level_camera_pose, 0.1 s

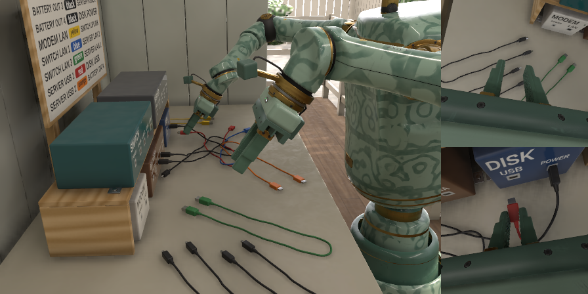R -114 452 1233, -57 82 -3, -2 2 100, 16. L 27 283 619, -57 82 -1, -1 1 100, 30. Base. Camera 1324, -1 39 92, 100 2 0
R471613558443582497498502600016 L507571405443582499499501600030 B500500500

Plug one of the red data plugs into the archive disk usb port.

R470614559443582497499502600000
